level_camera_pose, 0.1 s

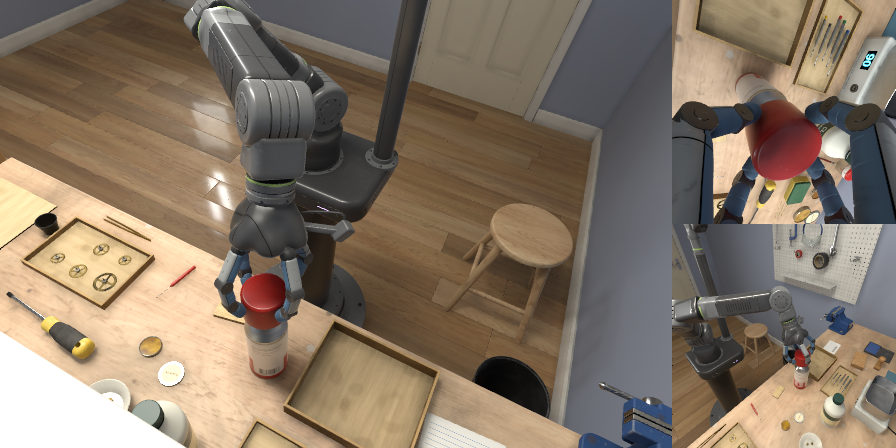R -54 522 321, -4 93 -37, -77 -27 -59, 62, tips 0 -39 147, 38 0 146, 0 39 146, -41 0 146. Camera 1599, 6 75 66, 100 -8 0
R486631330496593463423473441062t500500500i500500500m500500500r500500500

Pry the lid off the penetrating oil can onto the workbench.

R487627331496593463423473441048t500511497i487501496m500486496r516500496
